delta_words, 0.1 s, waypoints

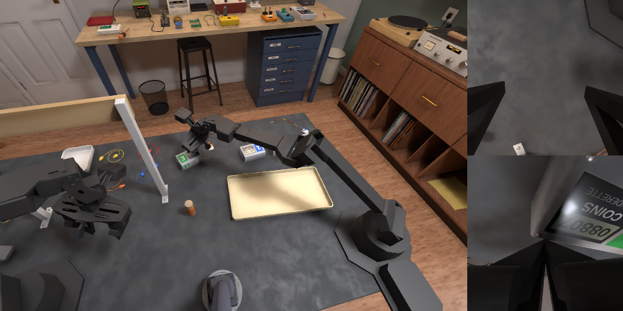R -174 624 583, -49 83 27, -50 -1 -87, 0. L -304 503 187, -8 99 -14, -98 -6 16, 66. Camera 664, 0 76 65, 100 0 0

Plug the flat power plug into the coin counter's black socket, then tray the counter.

R right 22 down 1 near 25 tipnear 2 ccw 1 tipright 3 L right 0 tipaway 0
